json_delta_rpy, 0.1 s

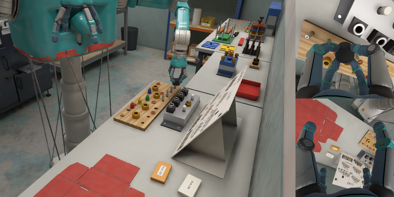R 416 -199 1242, 0 0 -100, 0 100 0, 126, tips 0 -73 123, 72 0 123, 0 72 123, -72 0 123. L 391 351 918, 0 0 -100, 100 -2 0, 32, tips 0 23 122, 23 0 122, 0 -22 123, -23 0 123. Base. Camera 1009 -571 1434, -57 65 -50, 73 68 6

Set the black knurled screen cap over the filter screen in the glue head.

{"right": {"position": {"x": 0.3, "y": 0.0, "z": -0.1}}, "left": {"position": {"x": 15.5, "y": -7.6, "z": 2.4}, "rotation": {"roll": 0.0, "pitch": 0.1, "yaw": 11.4}, "grip": 0.14}}
